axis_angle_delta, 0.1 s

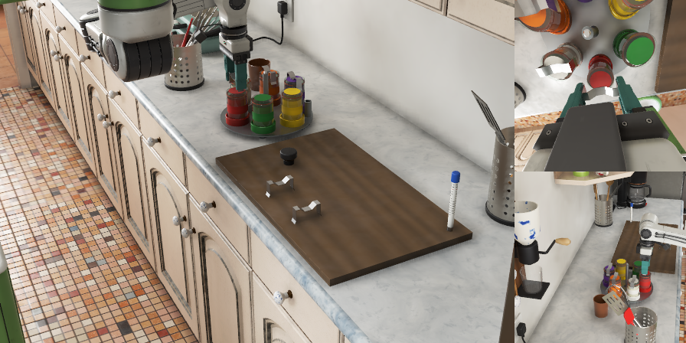R 675 336 1030, 0 1 -100, -3 -100 -1, 59. Base. Camera -71 -1427 1824, 36 79 -49, 90 -43 -3

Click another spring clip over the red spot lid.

position: 0.0 0.0 -0.7; gripper: 5.0
base: 0.0 0.0 0.0
